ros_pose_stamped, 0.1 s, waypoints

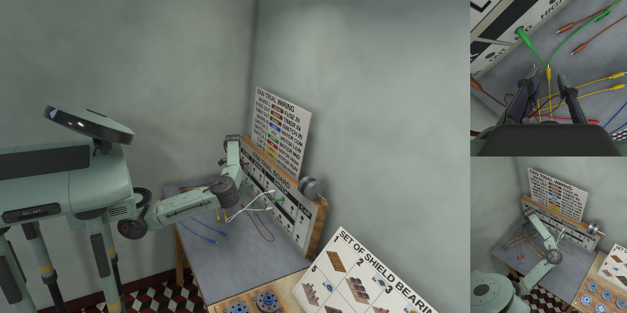R 741 177 87, 10 -7 -99, -59 -81 0, 33. Base. Camera 185 -874 867, 40 79 -46, 90 -42 7
pose: {position: {x: 0.7407, y: 0.1766, z: 0.0867}, orientation: {x: 0.950, y: -0.307, z: 0.060, w: 0.019}}
gripper: {position: 0.0330}
base: {forward: 0.0000, left: 0.0000, turn_left: 0.000}

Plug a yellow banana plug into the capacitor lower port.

pose: {position: {x: 0.7251, y: 0.1831, z: 0.0588}, orientation: {x: 0.949, y: -0.309, z: 0.060, w: 0.019}}
gripper: {position: 0.0329}
base: {forward: 0.0001, left: 0.0002, turn_left: 0.000}
